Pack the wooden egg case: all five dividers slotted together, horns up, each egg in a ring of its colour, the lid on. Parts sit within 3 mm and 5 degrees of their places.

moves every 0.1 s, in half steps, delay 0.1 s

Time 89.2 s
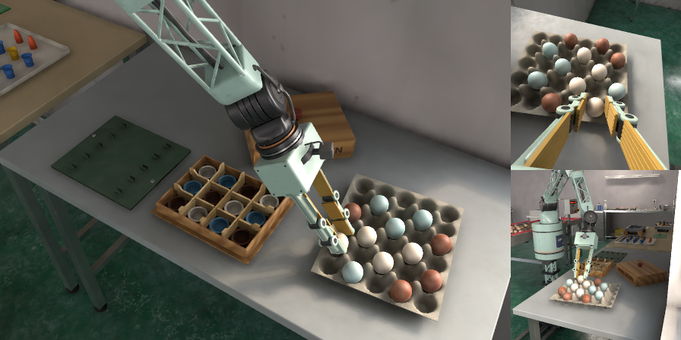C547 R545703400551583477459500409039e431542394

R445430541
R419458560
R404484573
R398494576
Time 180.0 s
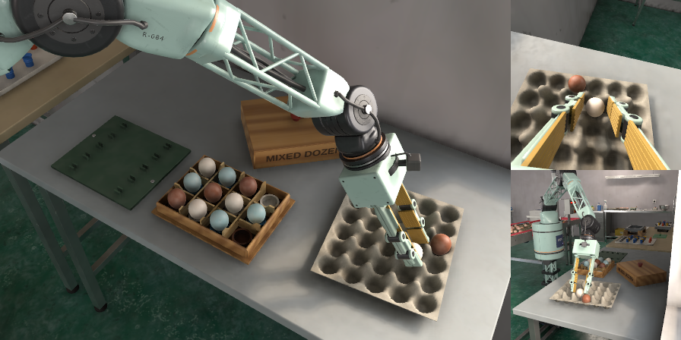C547 R583707396551583477458500409050e447571389

hold
hold
hold
hold
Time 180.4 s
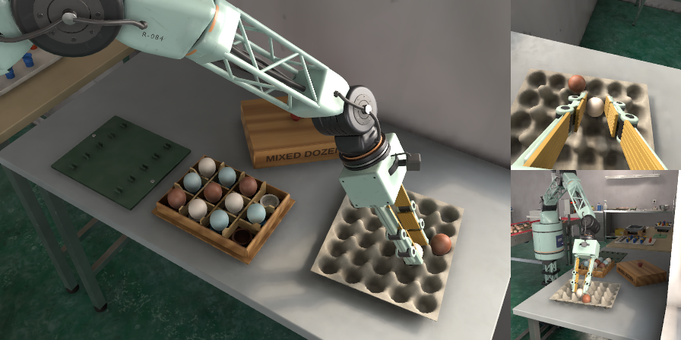C547 R583707396551583477458500409039e447571389

hold
R500500500500500500495
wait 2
R500484500
R498464501
R490432506
R476416511
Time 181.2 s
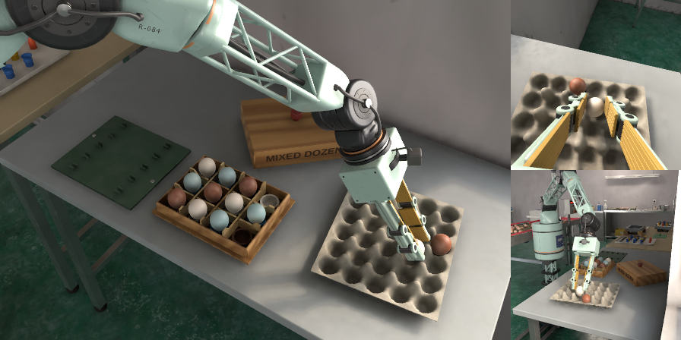C547 R583702396551583477458500409039e446568388

R449424524498502501500
R424448536499504503500
R405478547498506501500
R395492551498508504500
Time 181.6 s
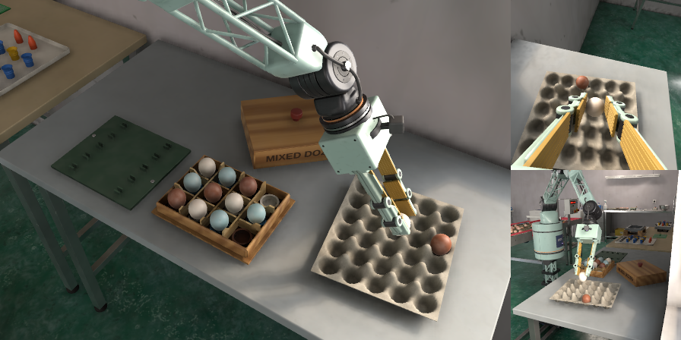C547 R571689402552582477458502409039e438551391

R390500554
R390502554499506505500
R390502554500508504500
R390504554499508505500
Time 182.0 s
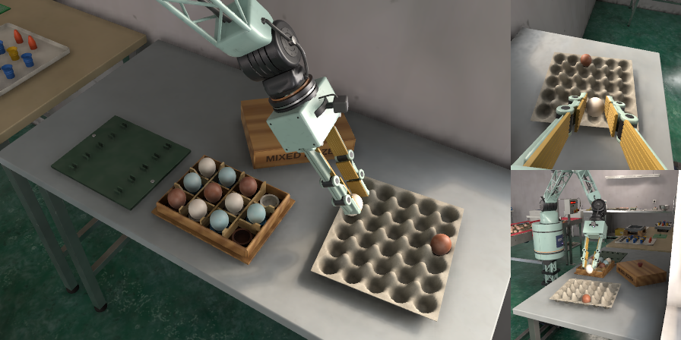C547 R548688413552582475455502411039e427538399

R389502552499506505500
R389502552499506505500
R394506552500506504500
R401512549499506505500
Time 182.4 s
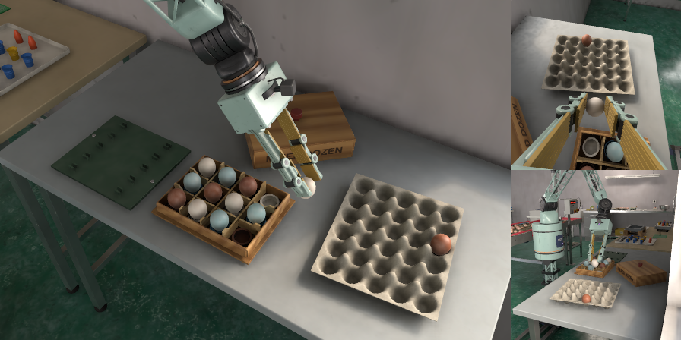C547 R525688424551582473452502413039e417530409

R421516538498506504500
R441518527
R471516514
R489512504500502504500
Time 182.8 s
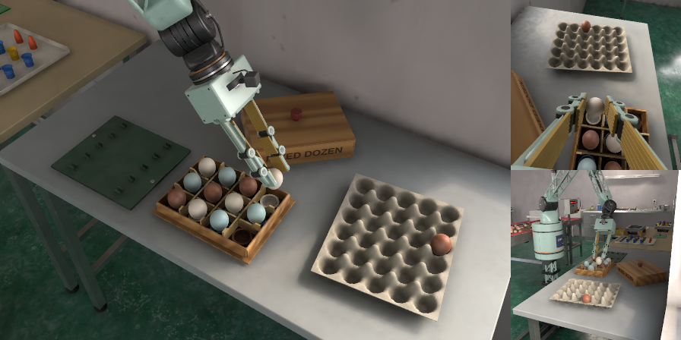C547 R510691432550582471449500414039e410527417

hold
hold
hold
R500510500
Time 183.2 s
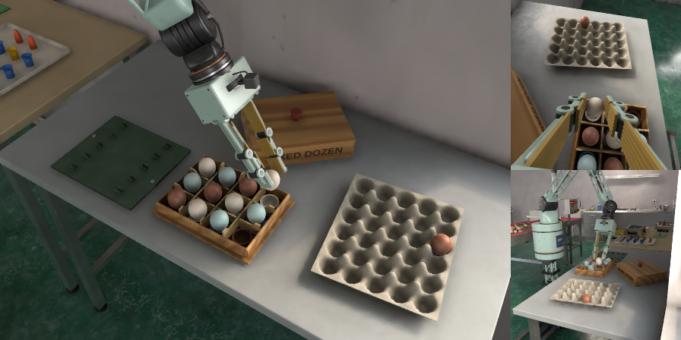C547 R510692432548583471448500414039e410527418

R500524500
R500542500
R498554501
R499552503
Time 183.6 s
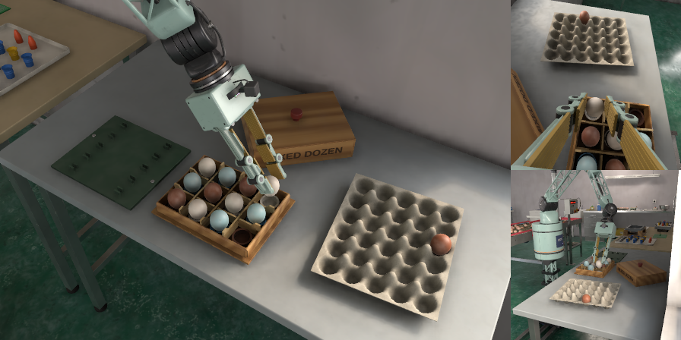C547 R510698432548583471448499414039e412531419

R501542502
R500524500
R500512500502500499500
hold
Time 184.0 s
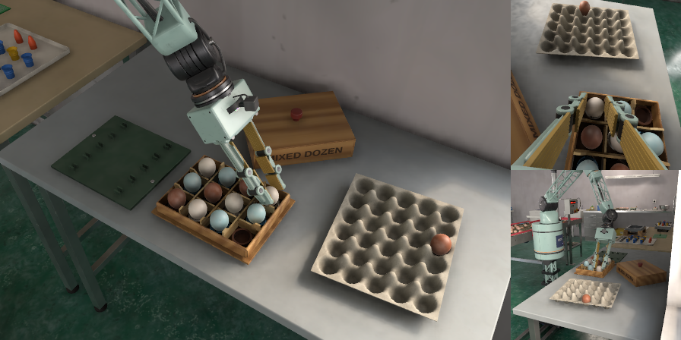C547 R510706432548583471448500414039e415537421

hold
R500502500501500502510
R500502500500500500506
hold
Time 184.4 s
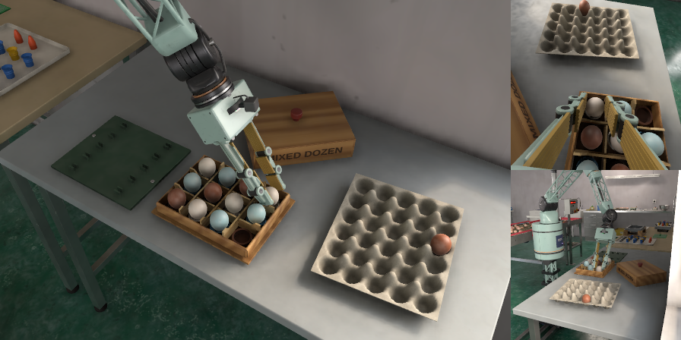C547 R510706432548583471448500414044e415537421

hold
hold
hold
hold
hold
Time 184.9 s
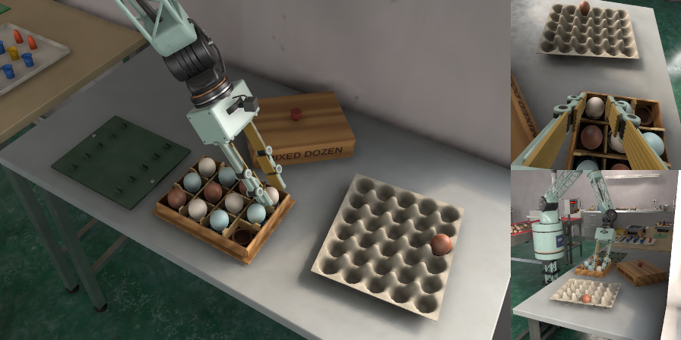C547 R510706432548583471448500414045e415537421

R500486500
R503466498
R518444495
R539436487501498502505
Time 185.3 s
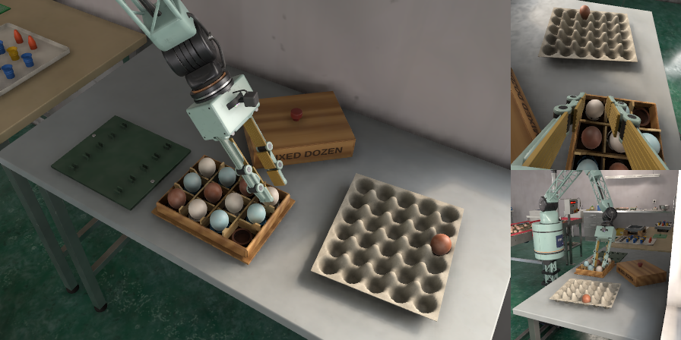C547 R510701432548582471449500414045e414535421

R569450476
R591472466500496500500
R608494464
R612498462501496497500
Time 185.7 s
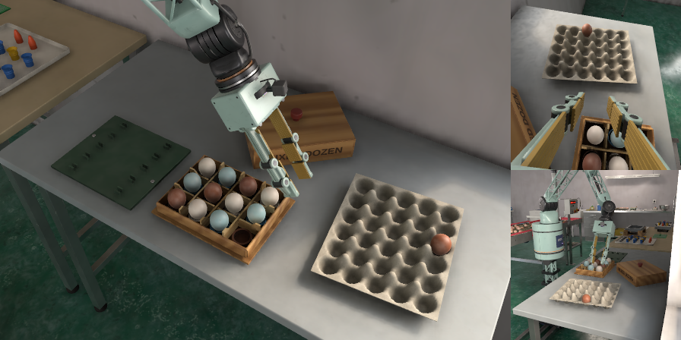C547 R526693427548583472450499413050e416532413

R614498462501494497500
R613500463
R614500462501494495500
R615500460
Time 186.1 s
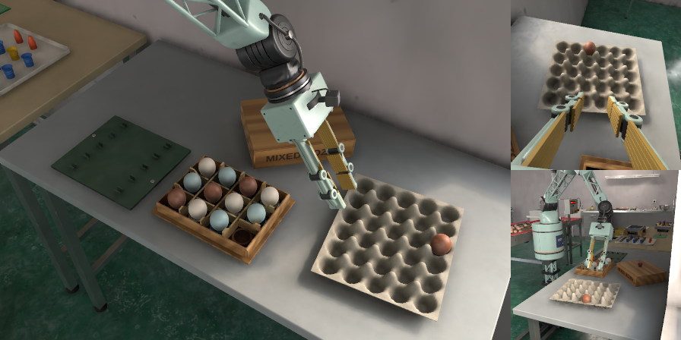C547 R546692420547584473452499412050e427542406

R615500460501494495500
R616500461499494494500
R613500461499494494500
R614504462501494493500
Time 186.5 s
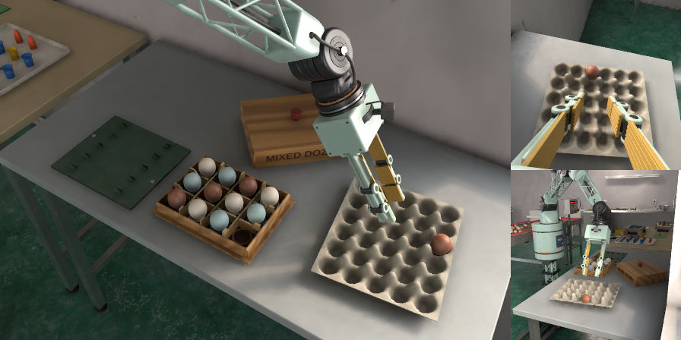C547 R573692411548584475455499411050e437556398

R610508463
R602516465501496493500
R577524474499496494500
R554526481
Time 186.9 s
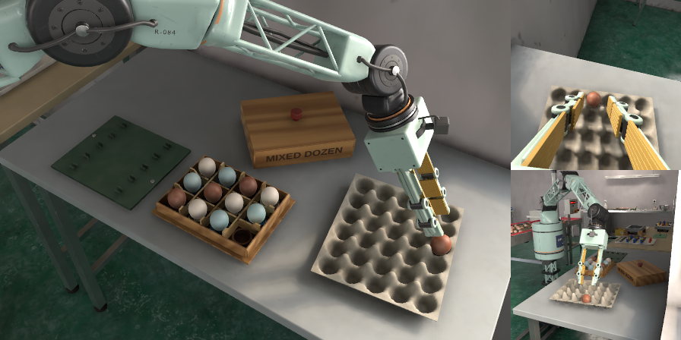C547 R594694404548584476457499410050e447577392

R527520491
R511512496501498493500
hold
hold
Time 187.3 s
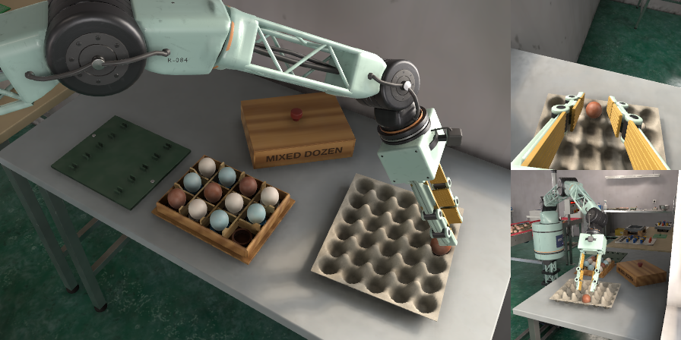C547 R599697402550583477458500409050e450587390

hold
hold
R500506500
R500516500
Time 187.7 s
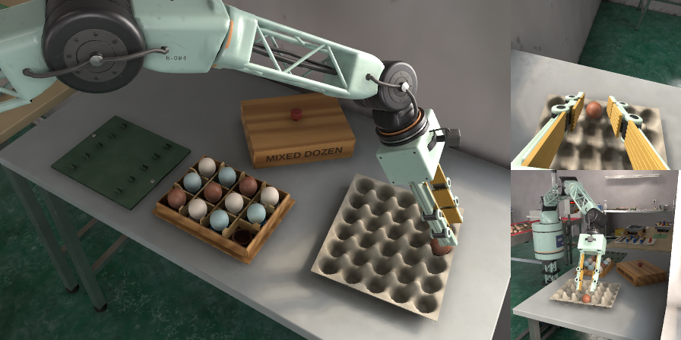C547 R599698402551583477458501409050e450585390

R500530500
R502538499
R502536499
R500528500
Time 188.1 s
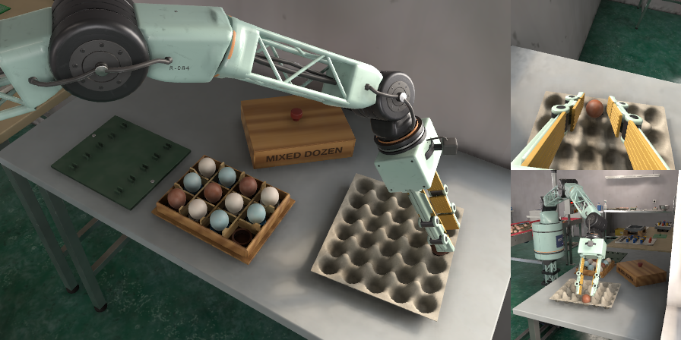C547 R599704402551583477458500409050e451589390

R498514501
R498508501
R500504500
hold
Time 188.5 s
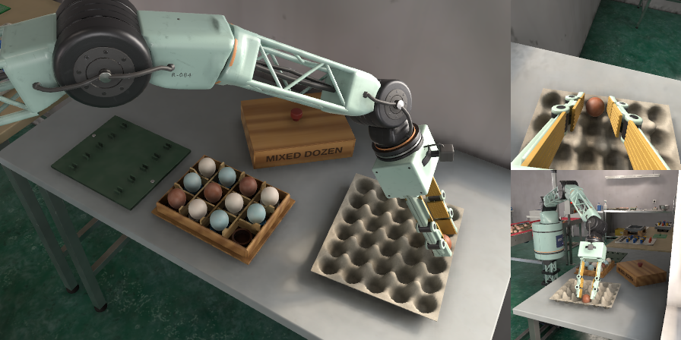C547 R599707402551583477458500409050e451592391

R500500500500500500485
hold
hold
hold
hold
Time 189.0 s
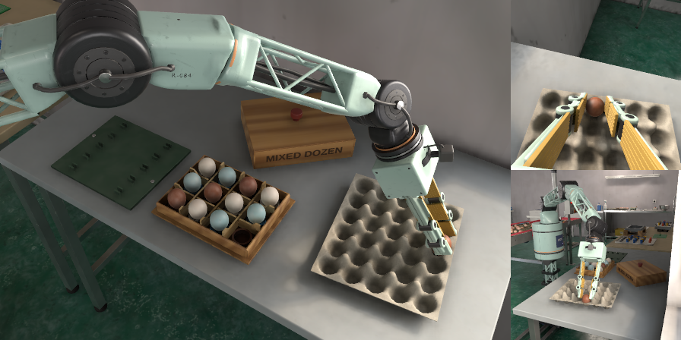C547 R599707402551583477458500409039e451592391

hold
R500500500500500500495
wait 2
R500478500
R498454501
R485422502
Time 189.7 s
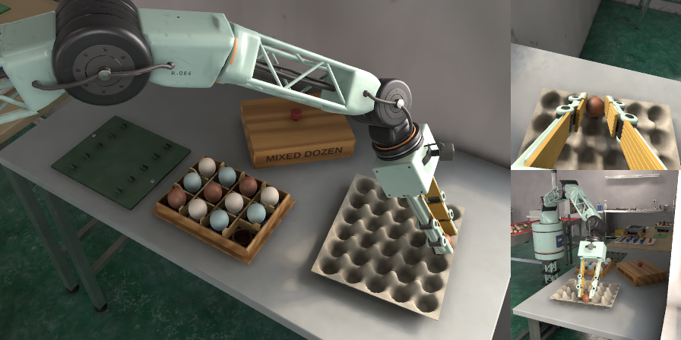C547 R599705402552582477458501409039e451591391

R466414501
R439430502
R417458504
R399484505498500504500
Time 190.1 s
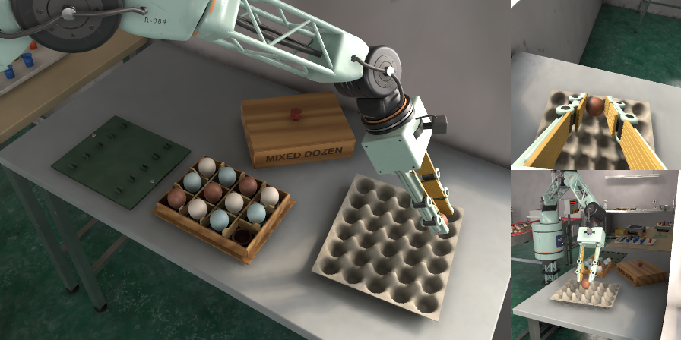C547 R590689403553582478459502409039e446570390

R383494505
R374498505
R373502503
R370502503498502508500
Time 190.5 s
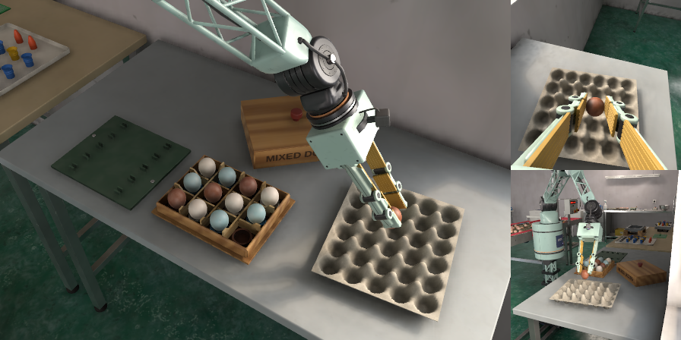C547 R566688404554581478460502408039e435547392

R371502504
R372502502
R373504503499502505500
R370502503
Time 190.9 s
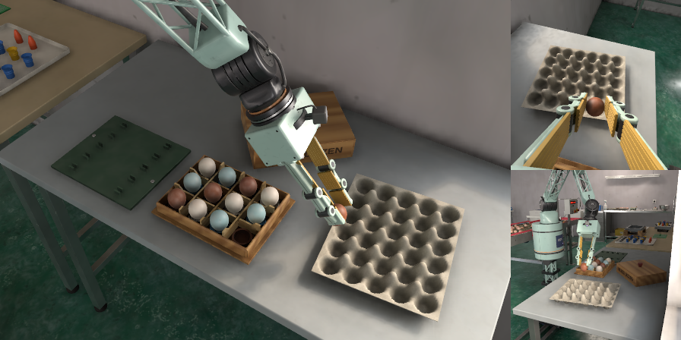C547 R539688405554582479461502408039e424530395

R370504503
R373504503
R376506504497502506500
R386512503
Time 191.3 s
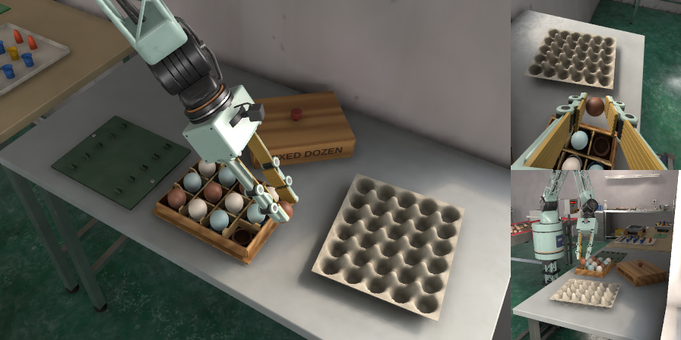C547 R512688407554582479461502408039e413519398

R410518500499500505500
R443522500
R472516500
R493510499
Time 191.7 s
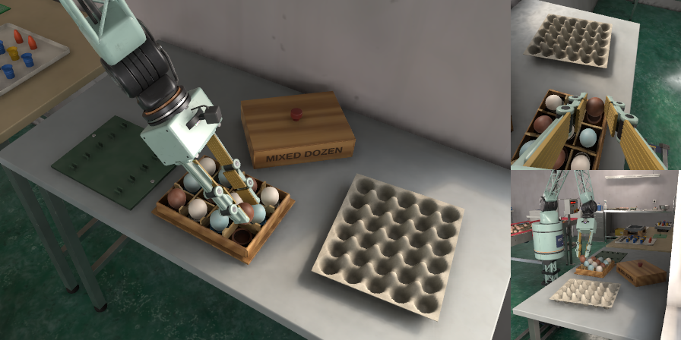C547 R496691407553582479462501408039e407514402

hold
R500502500
R500500500
hold
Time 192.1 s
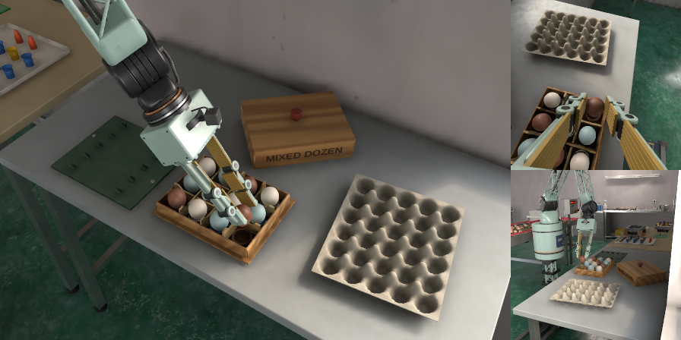C547 R495692407551583478461500408039e407514402

R500506500
R500516500
R500532500
R500550500
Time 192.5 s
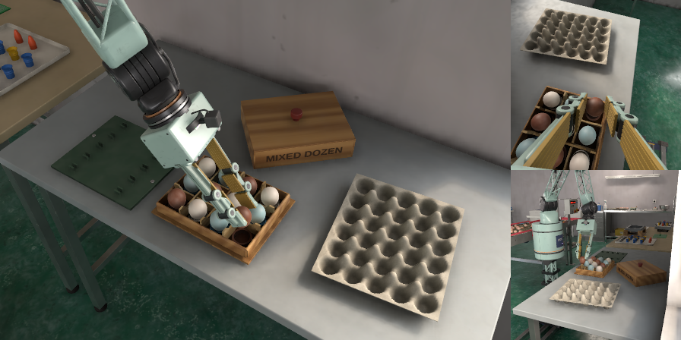C547 R495694407551583478461500408039e408515403

R500554500
R500548500
R500532500
R500518500
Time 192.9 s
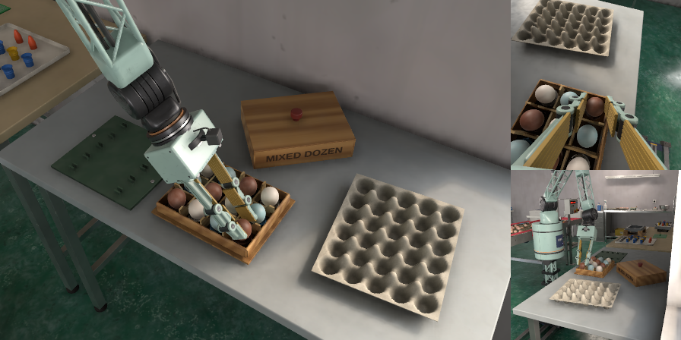C547 R495704407552583478461500408039e413523406

hold
R500502500
R500502500500500500500
hold
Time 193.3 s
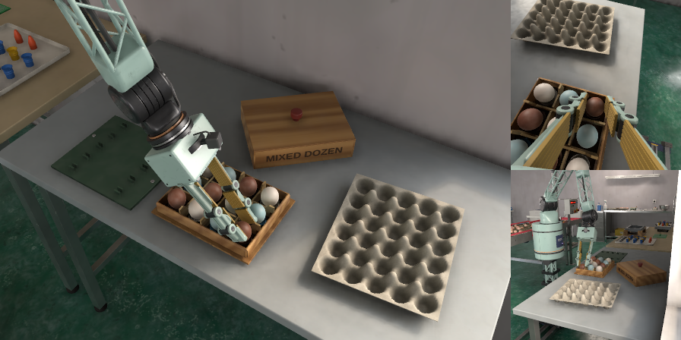C547 R495706407552583478461500408039e415525406

hold
R500500500
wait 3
R500500500500500500510
R500500500500500500506
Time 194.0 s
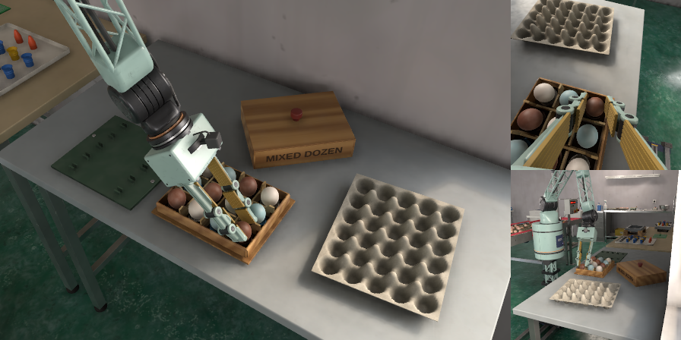C547 R495706407552583478461500408039e415525407

hold
hold
hold
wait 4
R500482500
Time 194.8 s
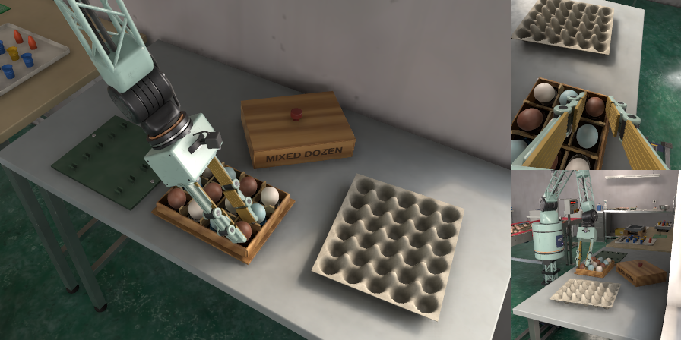C547 R495706407552583478461500408045e415525407

R502460503
R504432516502502503500
R512422533502502508507
R520436551504500511500
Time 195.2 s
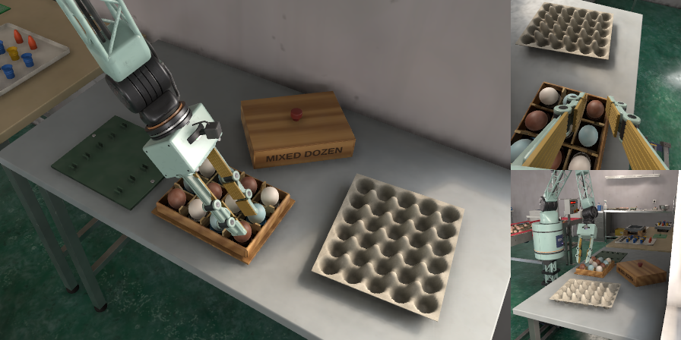C547 R495698408552583478461500408045e411519405

R523466561504500511500
R528486565504500511500
R528492569505500513500
R529494571508500514500
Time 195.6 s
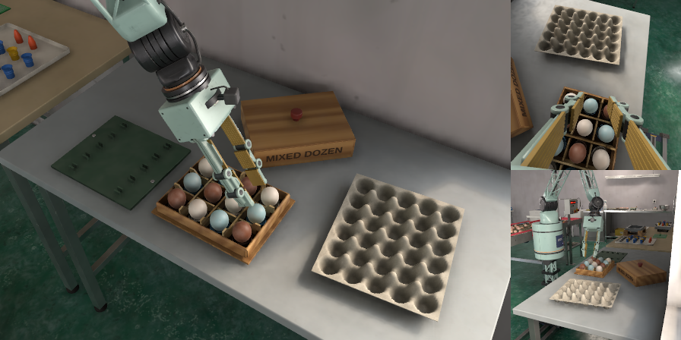C547 R500689420545587480461499408052e406515406

R529502575508498514500
R532500581508498514500
R534500589508500514500
R539502597511500515500
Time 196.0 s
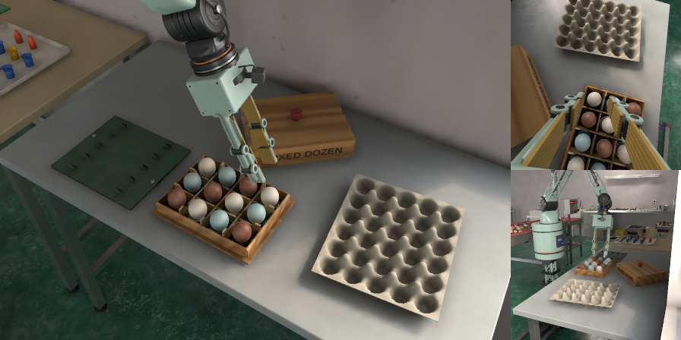C547 R506688436535592484461498408052e409521410

R543502607513498518500
R546500612514498520500
R545504615513498518500
R542504610512500516500
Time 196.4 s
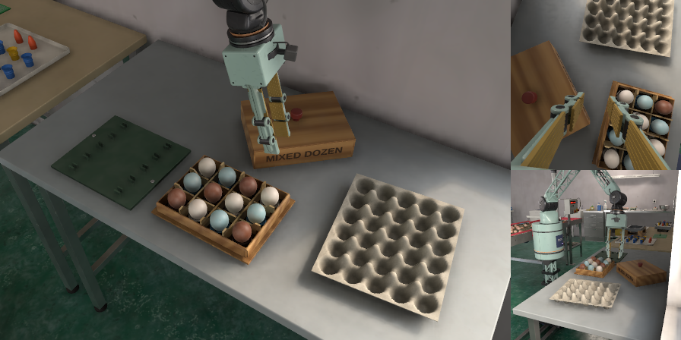C547 R514688458521597489460498408052e416535418

R538504596511500515500
R536506583510498513500
R534506575511500512500
R531508567510500510500
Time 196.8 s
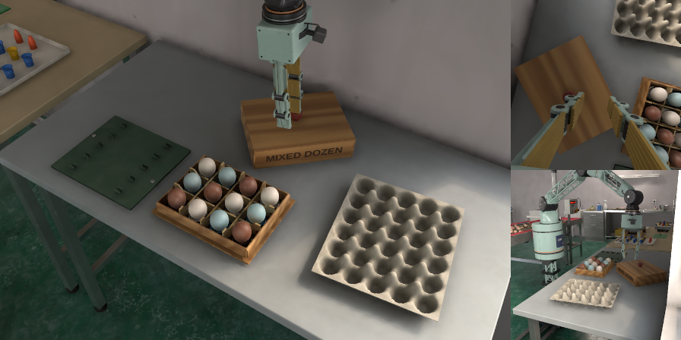C547 R522688480508600494461498408052e424557426

R528512558508500509500
R518514540506500506500
R511512519
hold
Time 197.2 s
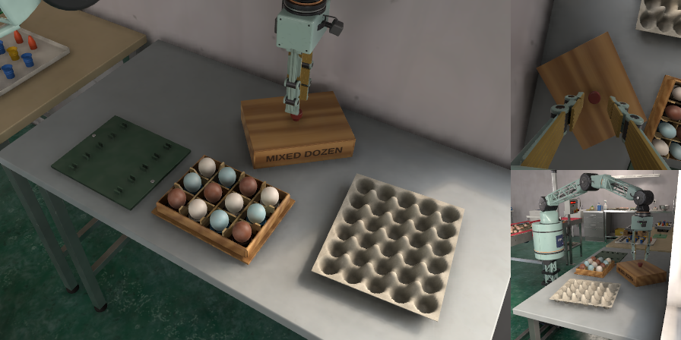C547 R527690493500600498461498408052e430580431

R503502498
hold
hold
hold
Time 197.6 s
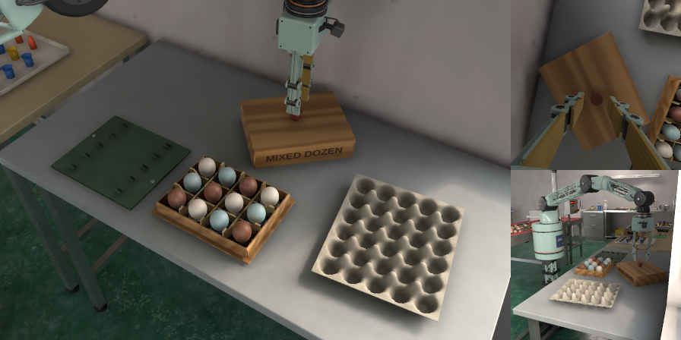C547 R528690493500600499461499408052e430581431

hold
R499504498
R499510498
R499524498
